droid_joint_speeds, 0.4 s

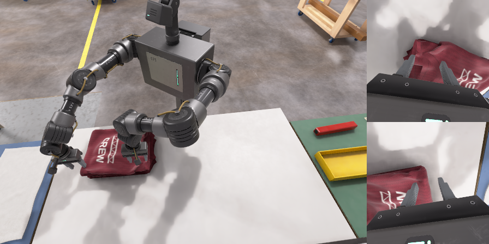R joints 98 -4 -140 37 -60 46 -81, 692 -153 108, -2 3 -100, 65 -76 -4, 51. L joints 104 12 -111 102 -67 7 41, 504 84 122, 3 -4 -100, 67 -74 5, 64. Torso joints 720. Base. Camera 718 523 956, -50 -36 -79, -56 83 -3

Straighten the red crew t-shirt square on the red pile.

[0.19, 0.22, 0.40, 0.58, -0.16, -0.43, 0.15, 0.54, 0.00, 0.00, 0.00, 0.00, 0.00, 0.00, 0.00, 0.42, 0.000, 0.000, 0.000, 0.000]
